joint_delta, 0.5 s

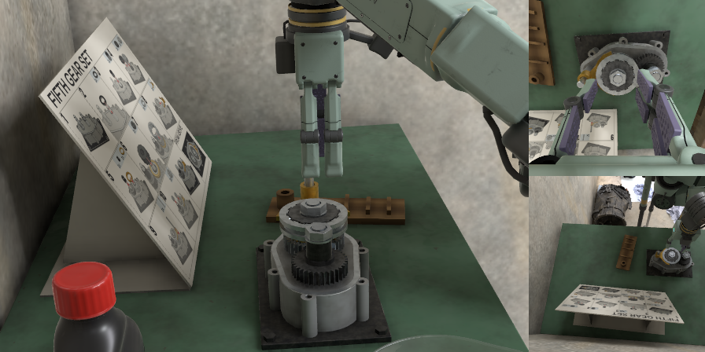R joints -98 110 52 121 51 108 122, 490 151 180, 0 0 -100, -36 93 0, 52. Torso joints 568. Base. Camera 196 985 527, 37 -84 -39, -92 -38 -5

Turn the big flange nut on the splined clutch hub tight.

R486508427508437535461529 T499 B500500500
